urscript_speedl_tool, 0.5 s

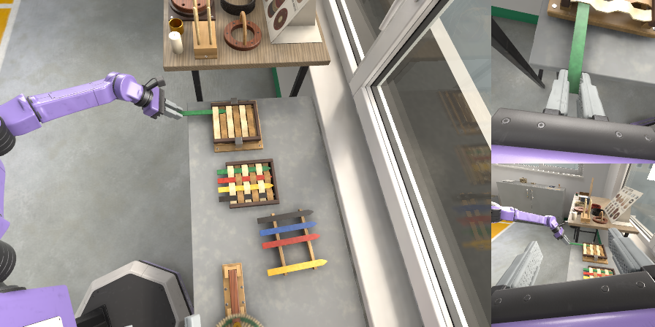R -92 415 -85, -16 7 98, 94 -30 18, 94. L -192 813 512, 67 74 6, 10 -1 -99, 17. Camera 851, 6 93 37, 100 -7 0

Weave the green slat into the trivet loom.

speedl(in_tool([0.000, 0.000, 0.000, 0.00, 0.00, 0.00]), a=5) # right
rq_move(0) # right
speedl(in_tool([0.105, -0.001, 0.093, 0.00, 0.00, 0.00]), a=5) # left
rq_move(255) # left
